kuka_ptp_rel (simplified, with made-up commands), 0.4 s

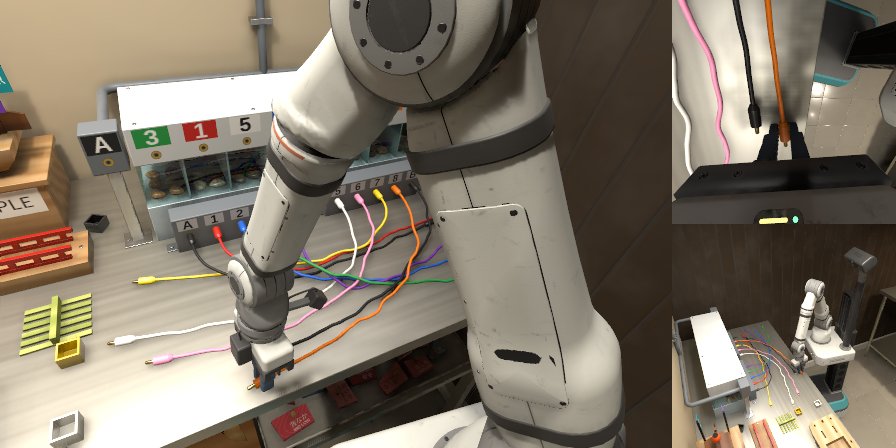R joints -41 25 136 18 23 -83, 310 248 15, -12 6 -99, -95 -30 9, 15. Torso joints 508. Base. Camera -1 259 615, 71 -25 -65, -28 -96 7

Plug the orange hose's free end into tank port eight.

PTP_REL {A1 0.23, A2 -0.30, A3 0.06, A4 -0.21, A5 0.24, A6 -0.01}
GRIP(0.1)
